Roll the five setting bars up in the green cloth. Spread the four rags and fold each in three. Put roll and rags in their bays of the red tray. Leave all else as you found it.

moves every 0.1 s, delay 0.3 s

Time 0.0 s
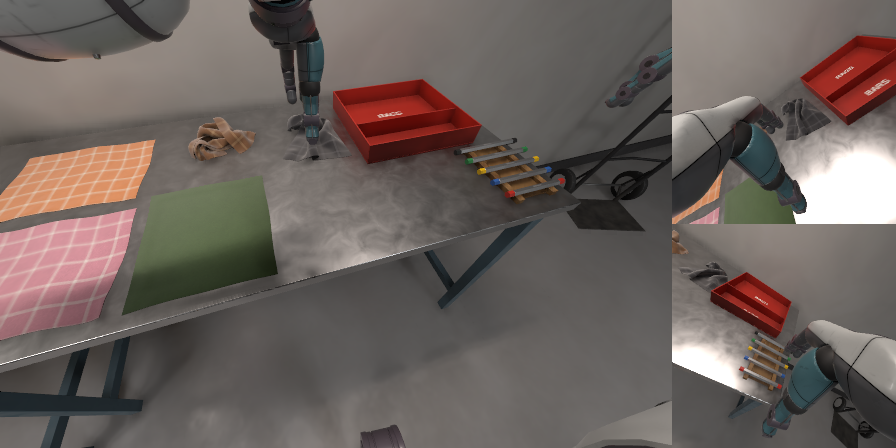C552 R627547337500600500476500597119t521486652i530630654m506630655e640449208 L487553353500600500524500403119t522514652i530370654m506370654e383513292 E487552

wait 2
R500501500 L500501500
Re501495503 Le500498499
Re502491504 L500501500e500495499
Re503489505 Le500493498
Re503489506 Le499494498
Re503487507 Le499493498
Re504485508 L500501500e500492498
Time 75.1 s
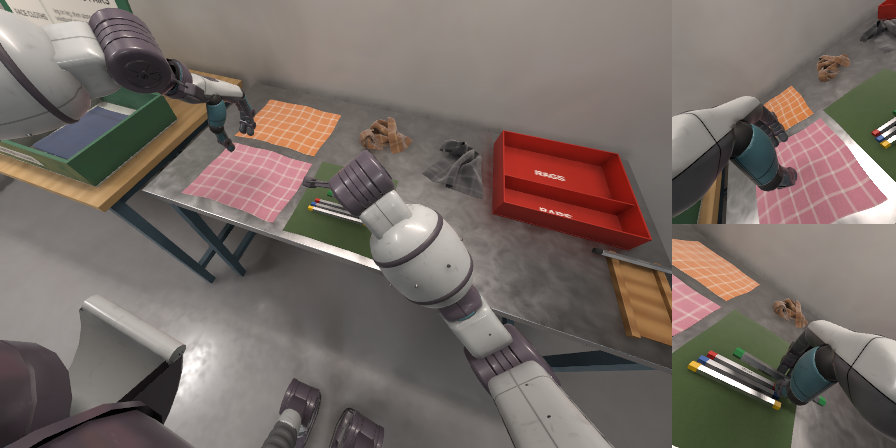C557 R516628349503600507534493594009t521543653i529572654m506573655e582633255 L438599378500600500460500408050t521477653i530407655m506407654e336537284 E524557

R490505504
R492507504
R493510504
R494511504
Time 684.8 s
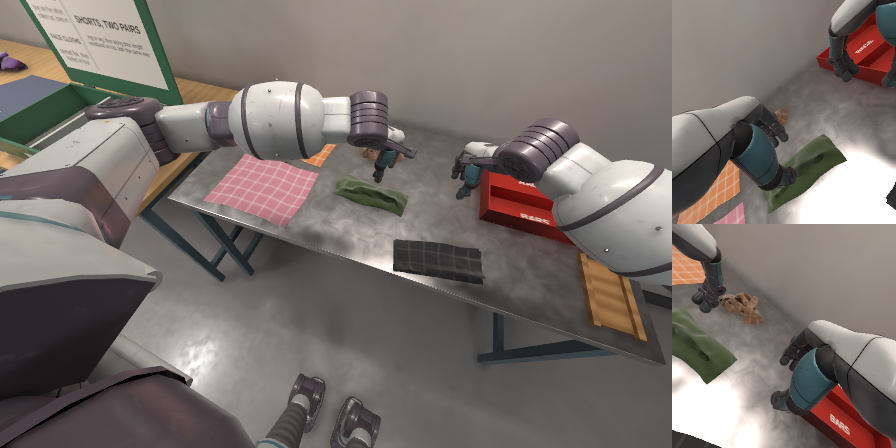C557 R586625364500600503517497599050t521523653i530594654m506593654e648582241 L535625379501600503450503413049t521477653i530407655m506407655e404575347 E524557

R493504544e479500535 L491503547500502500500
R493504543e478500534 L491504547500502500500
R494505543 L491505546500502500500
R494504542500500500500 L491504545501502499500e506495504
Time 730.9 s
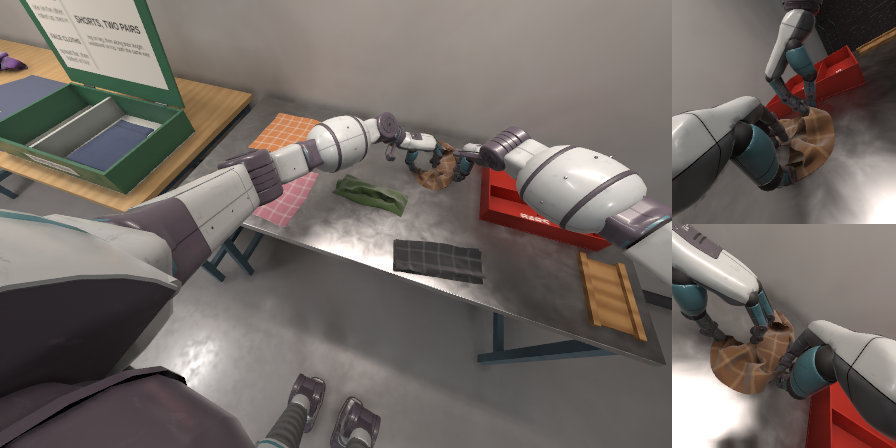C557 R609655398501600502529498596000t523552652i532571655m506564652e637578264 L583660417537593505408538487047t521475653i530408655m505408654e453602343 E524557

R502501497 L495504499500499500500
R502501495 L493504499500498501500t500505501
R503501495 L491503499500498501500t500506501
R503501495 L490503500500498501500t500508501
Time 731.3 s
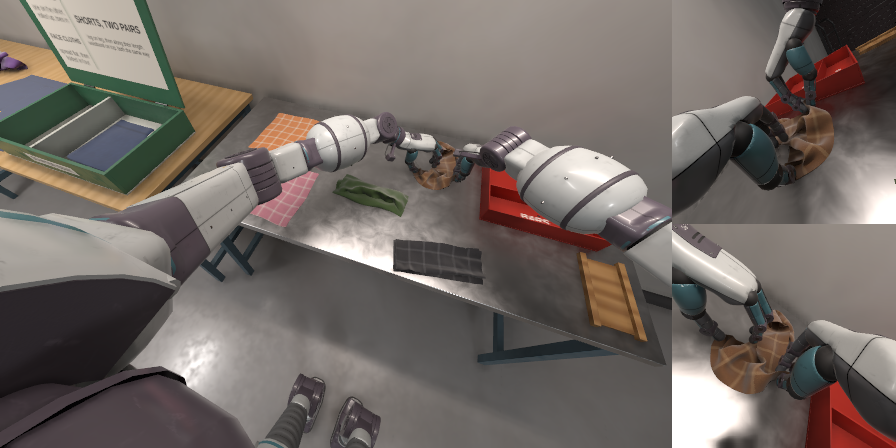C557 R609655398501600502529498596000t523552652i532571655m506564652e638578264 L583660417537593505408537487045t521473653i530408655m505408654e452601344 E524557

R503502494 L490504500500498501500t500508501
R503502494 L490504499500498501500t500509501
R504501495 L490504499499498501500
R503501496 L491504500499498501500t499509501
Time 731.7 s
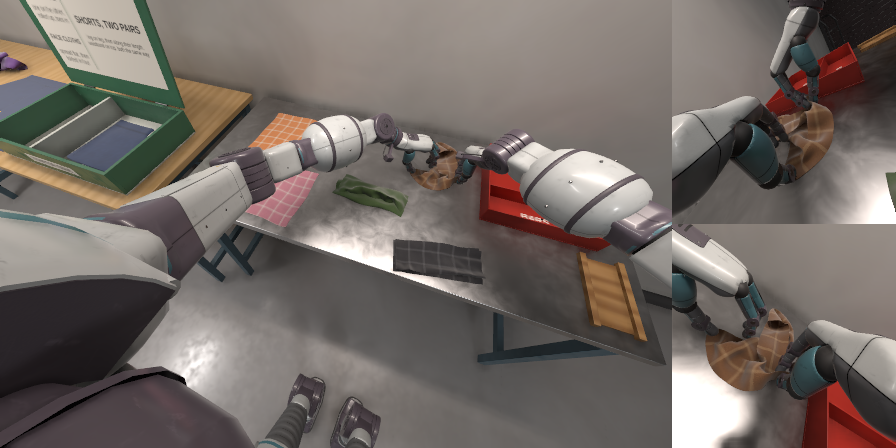C557 R610655396501600502529498596000t523552652i532571655m506564652e639579262 L579660417535593506408536484045t522473653i530408655m505408654e448601344 E524557

R502501497 L493504500t499509501
R501501498 L495505500500499500500t499509501
R501500499 L497505500
Lt499509501
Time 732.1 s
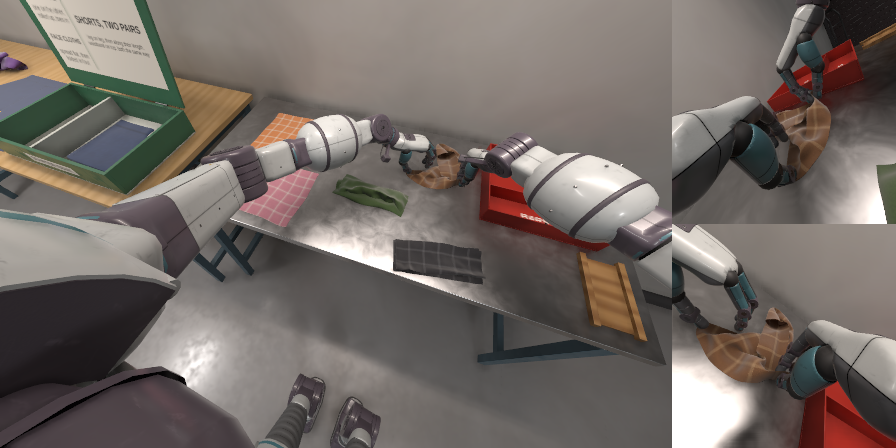C557 R611656394501600502529498596000t523552652i532571655m506564652e640579260 L576660417534594507408535481046t522474653i530408655m505408654e444600345 E524557

L498505500t499509500
hold
hold
hold
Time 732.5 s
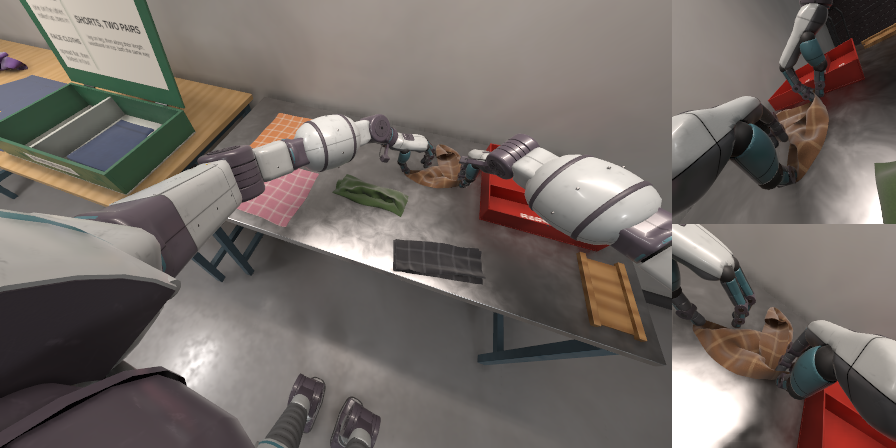C557 R612656393501600502529498596000t523552652i532571655m506564652e641579259 L575660417534594507408534480048t522476653i530408655m505408654e443600345 E524557

R500500502
Lt499508501
hold
hold
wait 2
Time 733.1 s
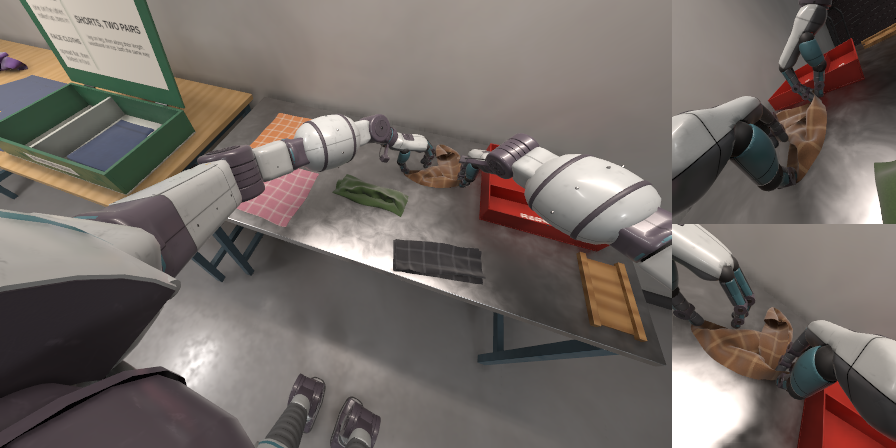C557 R612656393501600502529498596000t523552652i532571655m506564652e641579259 L575660417534594507408534480049t522477653i530408655m505408654e443600345 E524557

Lt499507501
hold
Lt498507500
hold
Lt498507500
hold
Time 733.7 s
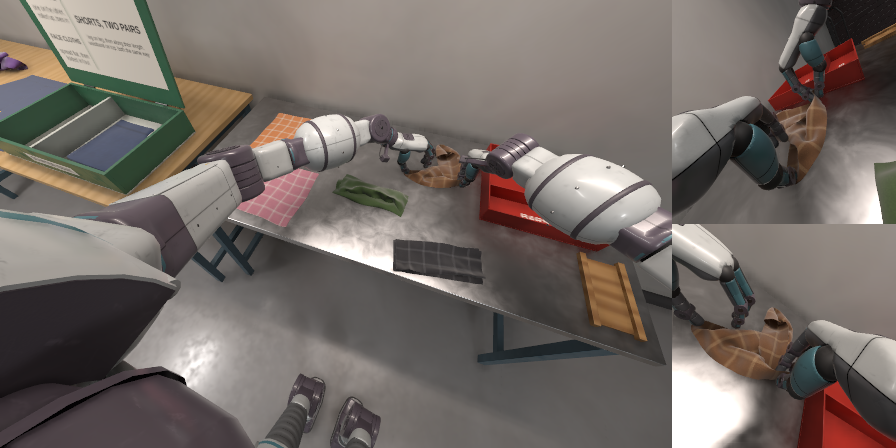C557 R612656393501600502529498596000t523552652i532571655m506564652e641579259 L575660417534594507408534480049t521477653i530408655m505408654e443600345 E524557

hold
Lt499506500
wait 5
Lt499506501
hold
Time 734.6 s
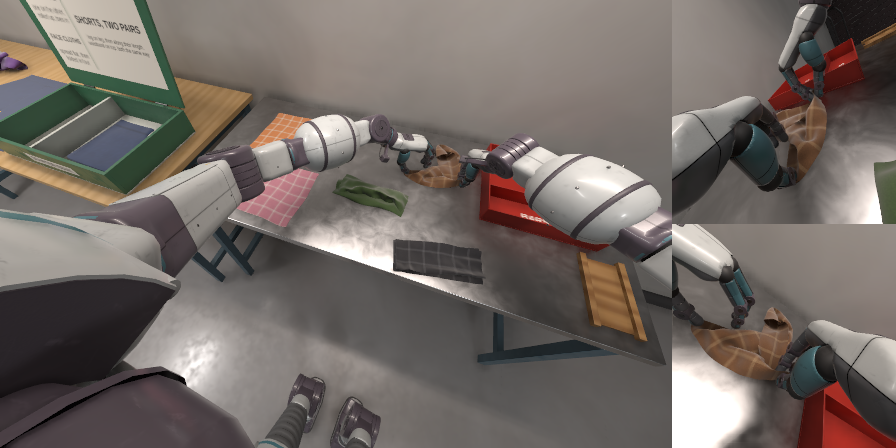C557 R612656393501600502529498596000t523552652i532570655m506564652e641579259 L575660417534594507408534480049t521477653i530408655m505408654e443600345 E524557

hold
Lt498505501
hold
hold
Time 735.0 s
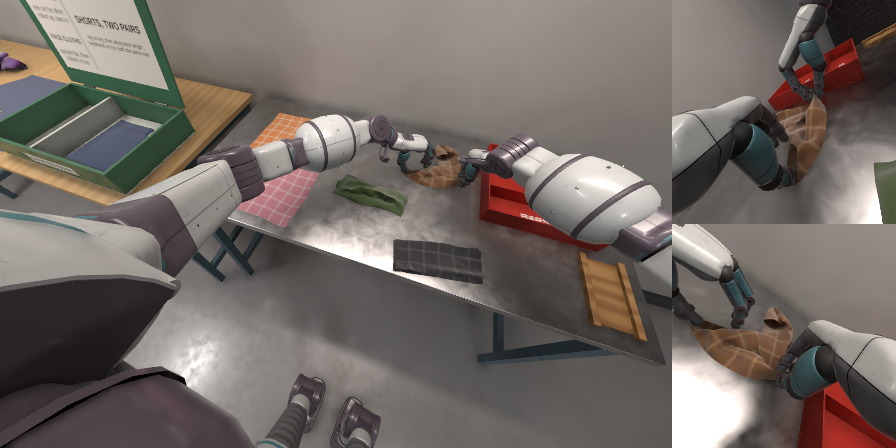C557 R612656393501600502529498596000t523552652i532570655m506564652e641579259 L575660417534594507408534480049t521477653i530408655m505408654e443600345 E524557

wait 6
Lt499505500
hold
hold
hold
hold
hold
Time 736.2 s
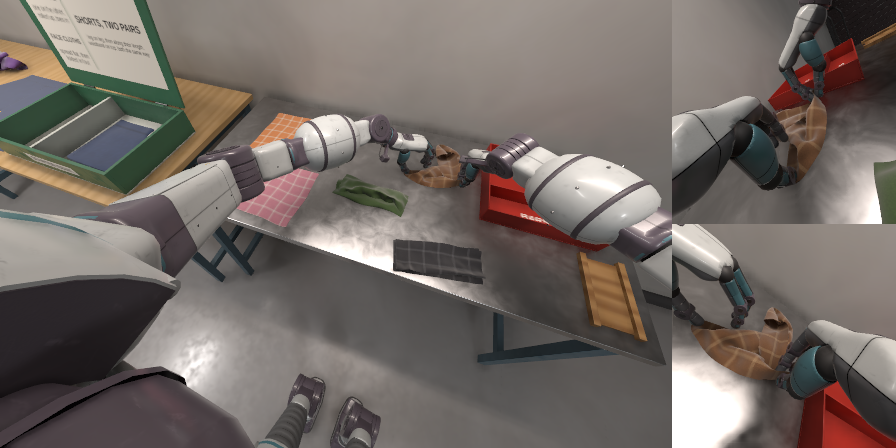C557 R612656393501600502529498596000t523552652i532570655m506564652e641579259 L575660417534594507408534480048t521476653i530408655m505408654e443600345 E524557

hold
hold
hold
hold
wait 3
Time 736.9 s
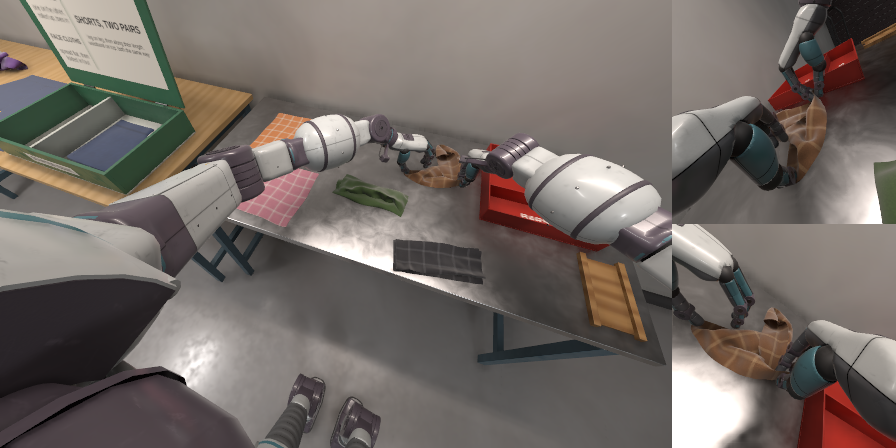C557 R612656393501600502529498596000t523552652i532570655m506564652e641579259 L575660417534594507408534480048t521476653i530408655m505408654e443600345 E524557

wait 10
L499501501500499501500
L499496501500497502500
L499491501500496502500
L499486500500496503500t499501500e493484508
L499487499499495504500t500497500e495482509
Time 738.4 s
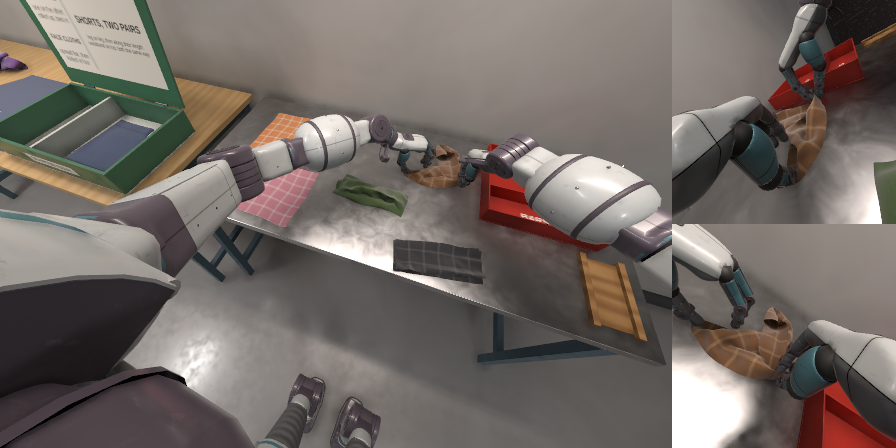C557 R612656393501600502529498596000t523552652i532570655m506564652e641579259 L575660417533594507408534480049t521477653i530408655m505408654e442599345 E524557

R500501499 L500491500498494504500t501497500i500501500e497484508
L501497499498491504500t501497500i500502500e499488506
L501499498497487505500t501492499i500506499m500502500
L501499497496484506500t501498500i500501500m500500501
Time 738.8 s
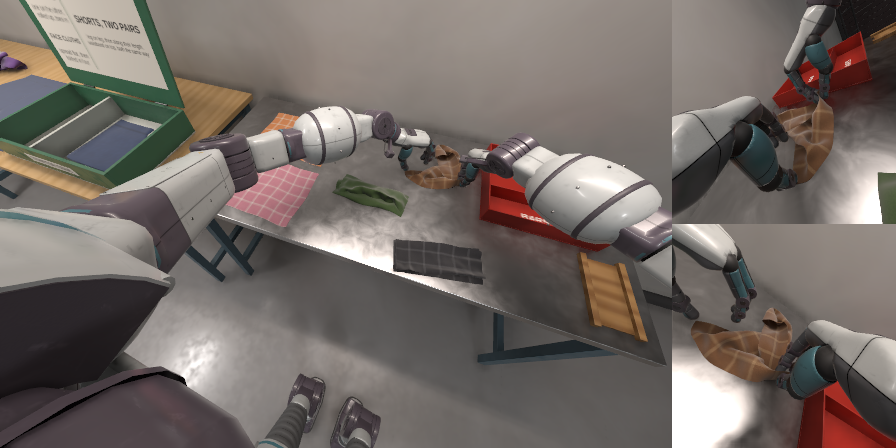C557 R612656393501600502529498596000t523552652i532570655m506564652e641579259 L574655417528596509408530473052t520480654i530408655m505408654e440593348 E524557

L501501496496483506500t500498500i500499500
L502501495496482506500t500501500
L503500496496481506500
L503500496497481506500
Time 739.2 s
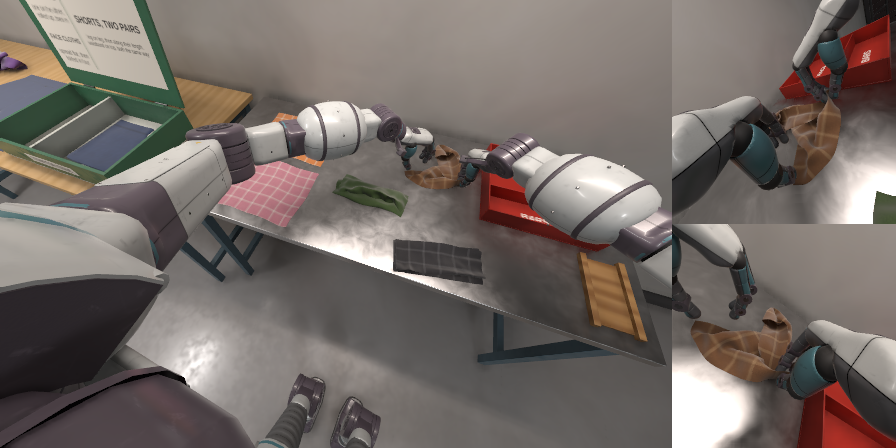C557 R612656393501600502529498596000t523552652i532570655m506564652e641579259 L574654416522597508412523460045t521475653i530411654m505409654e440589350 E524557

L502502496497481506500
L502502495496482506500
L502502495496483505500
L501503496497486505500
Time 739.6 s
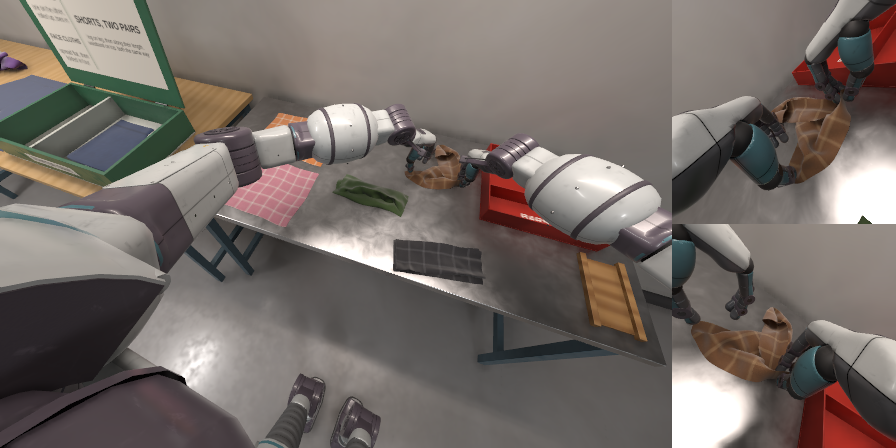C557 R612656393501600501529498596000t523552652i532570655m506564652e641579259 L574654415511599506426512434046t521475653i530409655m505408655e444592349 E524557

L501504497498490504500
L501505498499495502500
L501507499e504499500
L500510499
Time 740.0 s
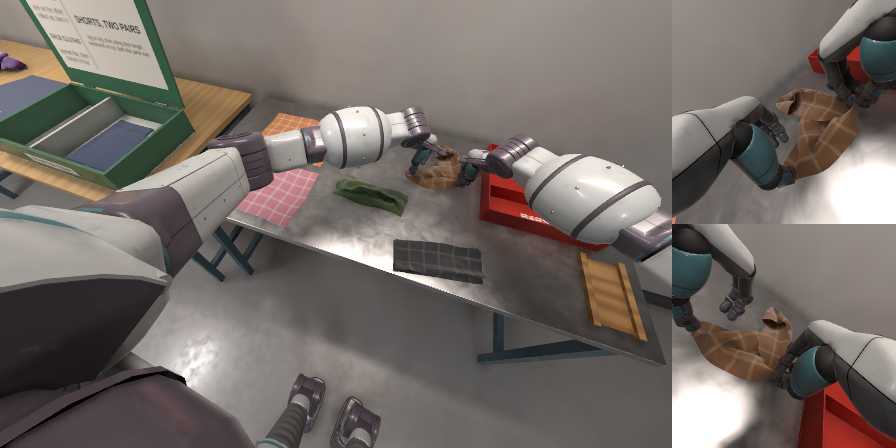C557 R612656393501600501529498596000t523552652i532570655m506564652e641579259 L575655413503600502443504418046t521475653i530409655m505408655e450594348 E524557

L500511500
L500514499
L500513500
L500509501
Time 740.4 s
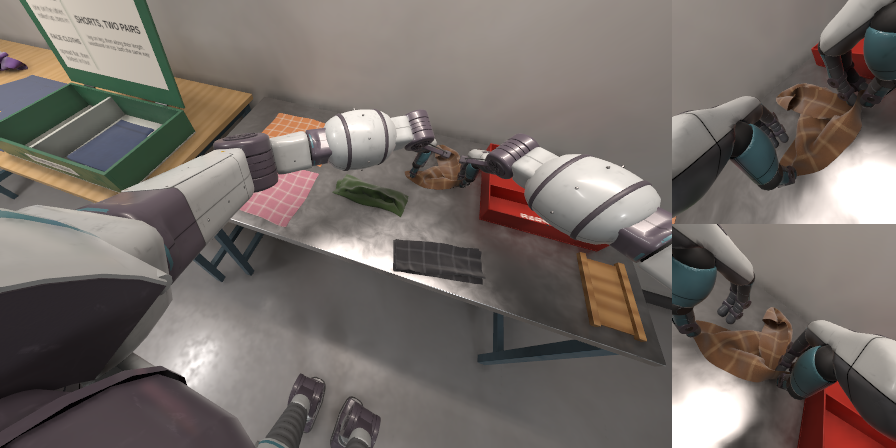C557 R612656393501600502529498596000t523552652i532570655m506565652e641579259 L575658413501600502447502415046t521475653i530409655m505408655e452594348 E524557

L499507500
L499504500
hold
hold
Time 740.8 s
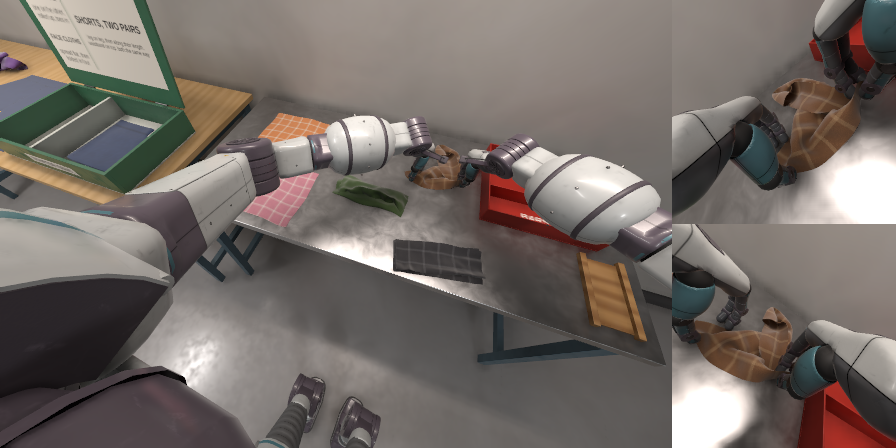C557 R612656393501600501529498596000t523552652i532570655m506565652e640579259 L575663412501600502447502415046t521475653i530409655m505408655e453596347 E524557

hold
hold
hold
Lt500501500
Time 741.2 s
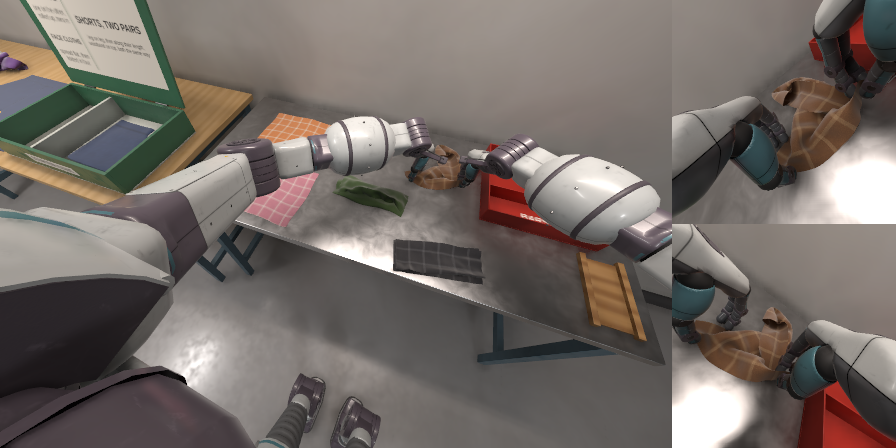C557 R612656393501600502529498596000t523552652i532570655m506565652e641579259 L575663413501600501447502415046t522475653i530409655m505408655e453596347 E524557

hold
Lt499501501
hold
Lt499501501
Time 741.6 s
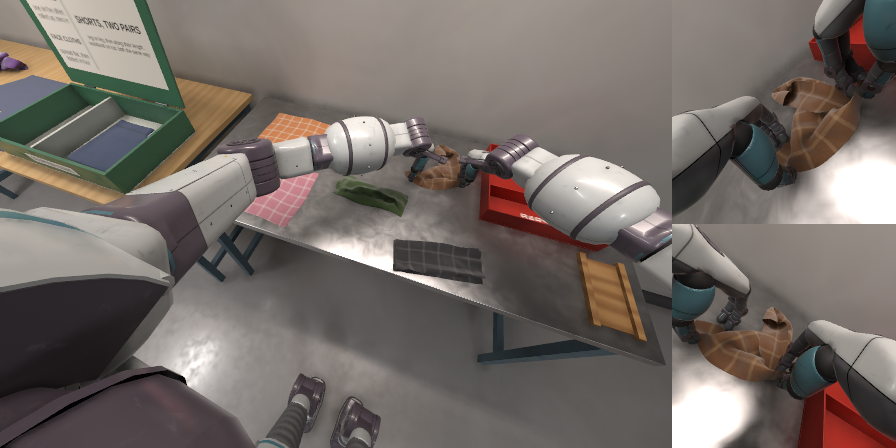C557 R612656393501600501529498596000t523552652i532570655m506565652e641579259 L575663413501600501447502415046t522475653i530409655m505408655e453596347 E524557

hold
Lt499502500
hold
hold
hold
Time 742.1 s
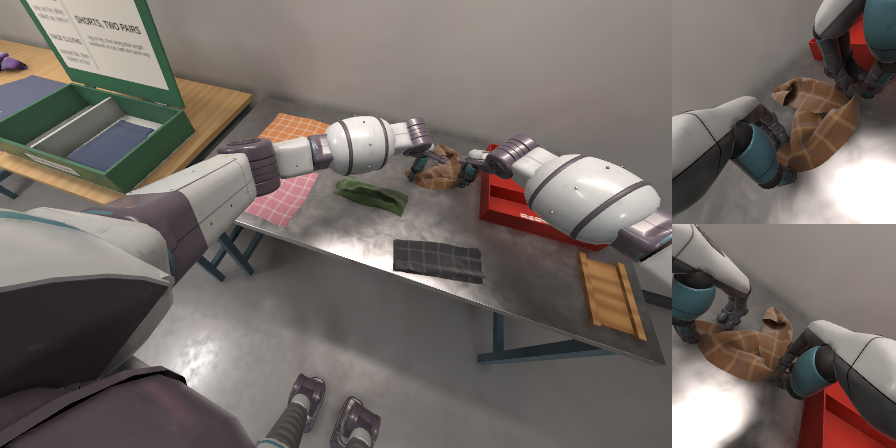C557 R612656393501600502529498596000t523552652i532570655m506565652e641579259 L575663413501600501447502415046t521474654i530409655m505408655e453596347 E524557

Lt500503500
hold
hold
hold
hold
Lt499502500
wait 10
Lt499503501i499499500
hold
hold
hold
Li501501500
hold
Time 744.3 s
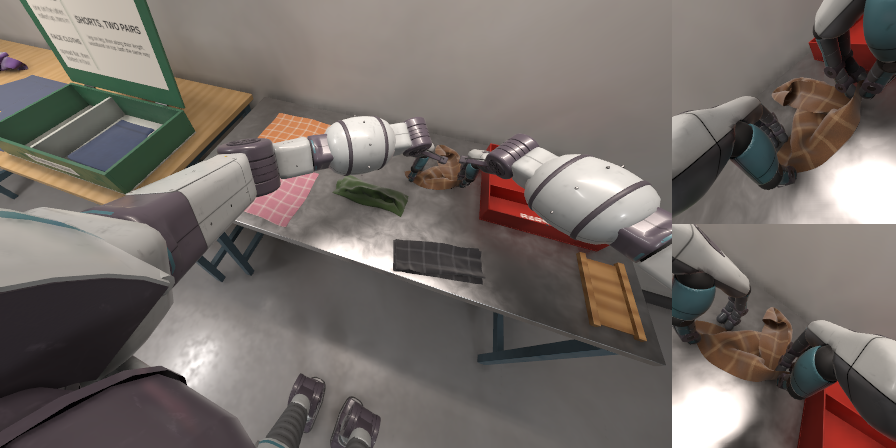C557 R612656393501600502529498596000t522552652i532570655m506565652e641579259 L575663413501600501447502415047t521475653i529408655m505408655e453596347 E524557

Lt499503500
hold
hold
hold
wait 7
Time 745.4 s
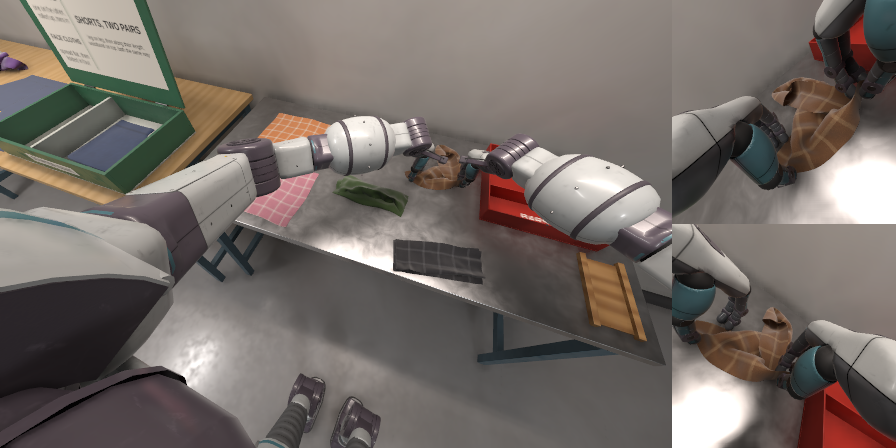C557 R612656393501600502529498596000t522552652i532570655m506565652e641579259 L575663413501600501447502415046t521475653i530409655m505408655e453596347 E524557

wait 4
Lt500499500i500502500m500503499
L499504499t500495499i500504499
Lt501487498i500508499m501505499
Lt501482497i500510498m501506499
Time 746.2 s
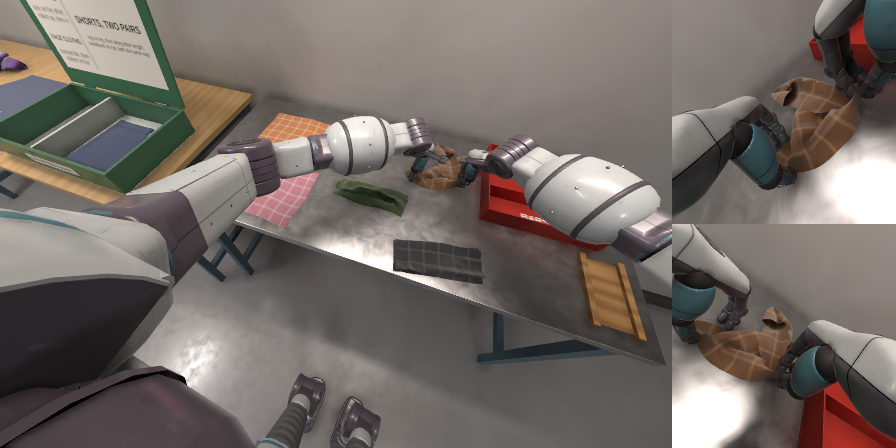C557 R612656393501600502529498596000t522552652i532570655m506565652e641579259 L575663413501600501447502415046t521475653i530409655m505408655e453596347 E524557

Lt501483497i500509499
Lt501485496i500509498m500507498
Lt500494499i500505499m500505499
L499501499t500502501i500501500m500503500
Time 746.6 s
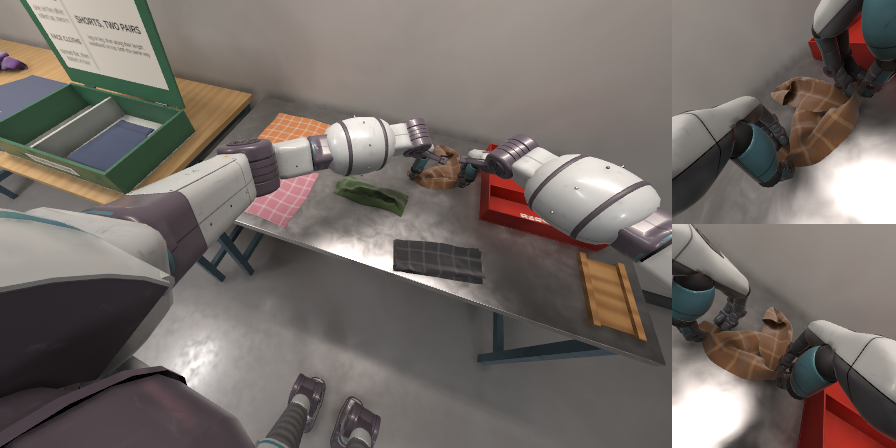C557 R612656393501600502529498596000t522552652i532570655m506565652e641579259 L575663412501600501447502415026t522462651i530418653m506414654e453596347 E524557

Lt499507502i500497501m500500501
Lt499507503i500497502
Lt499506502
Lt500505502i500498501m500500501
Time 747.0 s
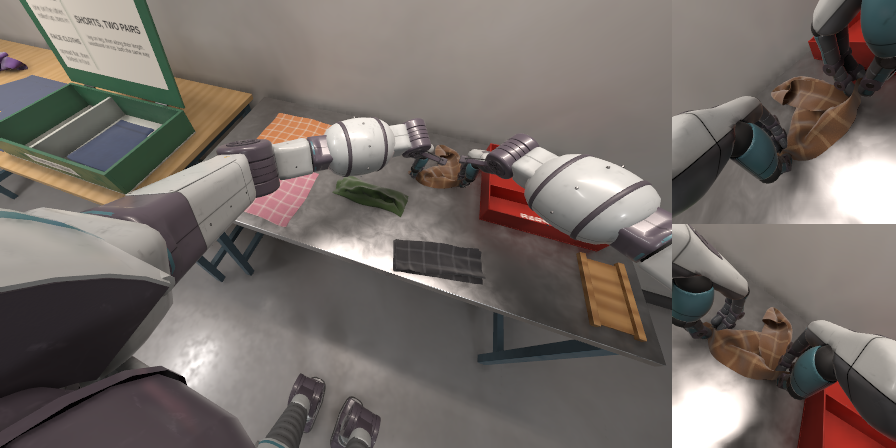C557 R612656393501600502529498596000t522552652i532570655m506565652e641579259 L575664412501600502447502415013t522455650i530424652m506420653e453597346 E524557

Lt500507502i500497501m500498501
Lt500509502i500495501m500497501
Lt499509501
Lt499509501
Lt499509501
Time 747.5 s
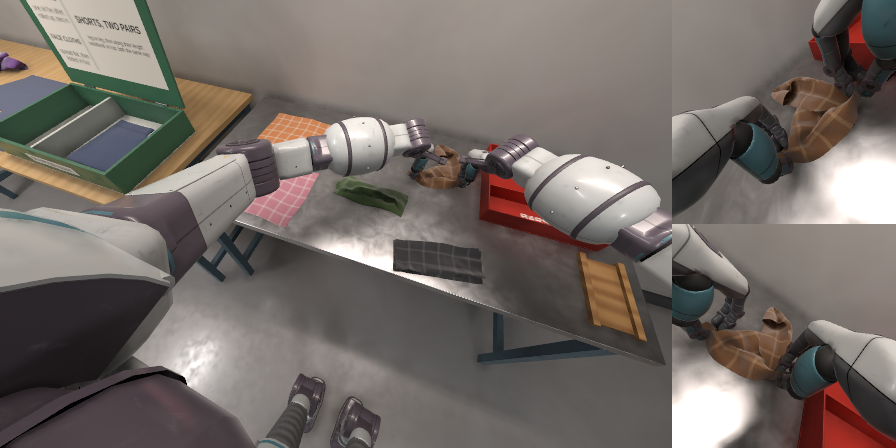C557 R612656393501600502529498596000t522552652i532570655m506565652e641579259 L575663412501600502447502415019t522459652i530421654m506419654e453597347 E524557

Lt500508501i500499500
Lt500504501i500501500m500501500
Lt500498500i500503499
L499503499t501492499i500507499m500503499
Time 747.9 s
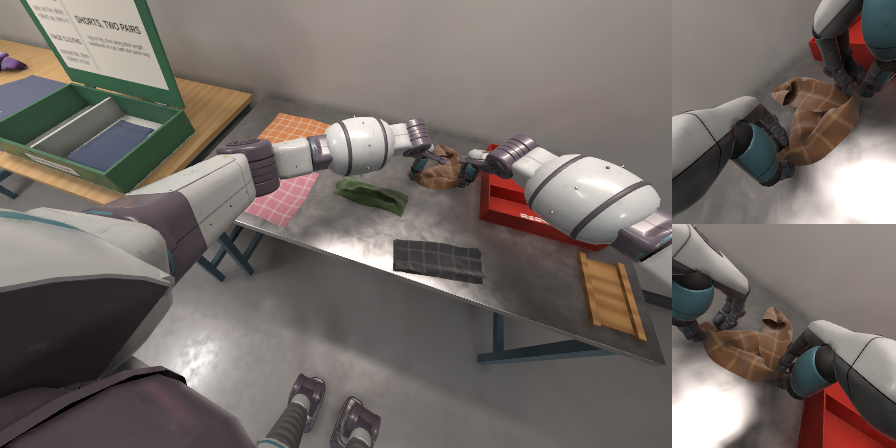C557 R612656393501600501529498596000t522552652i532570655m506565652e641579259 L575663412501600502447502415029t521466652i530417655m506416655e453597347 E524557

Lt501485497i500510497m500505498
hold
Lt500492498i500504499
Lt501492498i499505499m500503500
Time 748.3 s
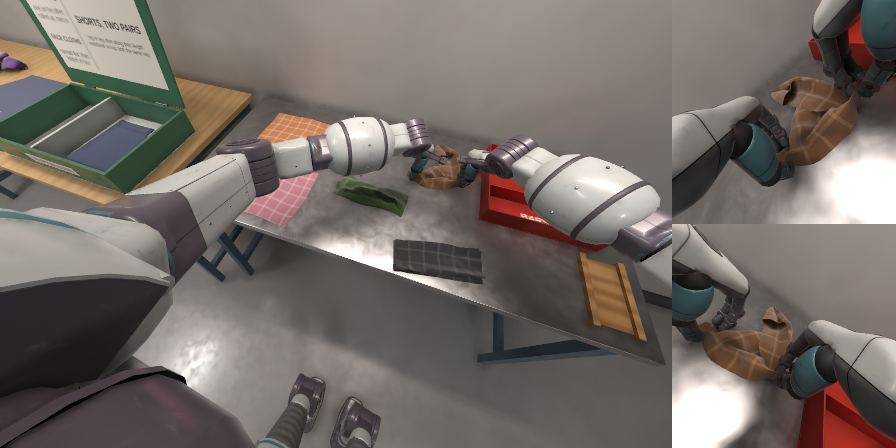C557 R612656393501600502529498596000t522552652i532570655m506565652e641579259 L574663412501600501447502415025t522465652i530421654m506418654e453596347 E524557

Lt501492498i499505499m500504500
L500500499t502485495i500510497m500507499
Lt501485495i500511497m500507498
L499500499t501485494i500512496m500506498
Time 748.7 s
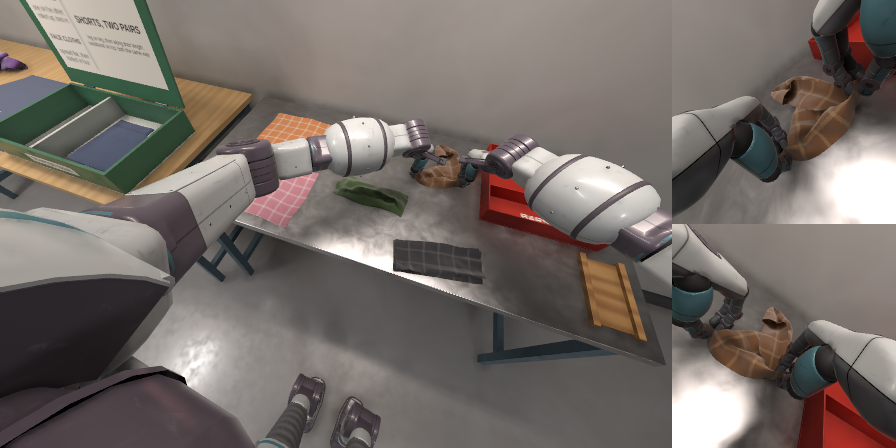C557 R612656393501600501529498596000t522552652i532570655m506565652e641579259 L574664412501600502447502415006t523452650i530428652m506422653e452597346 E524557

Lt502483493i499514495m500505498
Lt502483493i499515495m500504499
Lt502482493m500504500
L500500499t502481492i500517494m500504500
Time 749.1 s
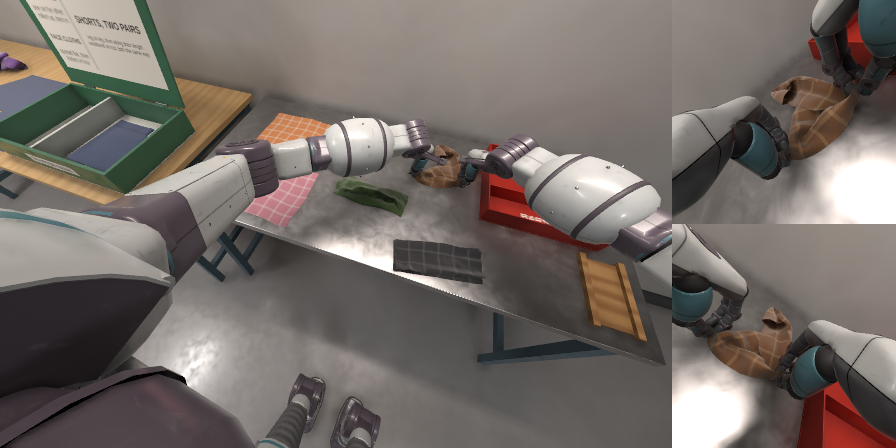C557 R612656393501600502529498596000t522552652i532570655m506565652e641579259 L574664412501600502447502415000t523448649i530429653m506430651e452597346 E524557

Lt503479491i500518493m500504499
Lt503478491i500519493m500504499
hold
Lm500504499
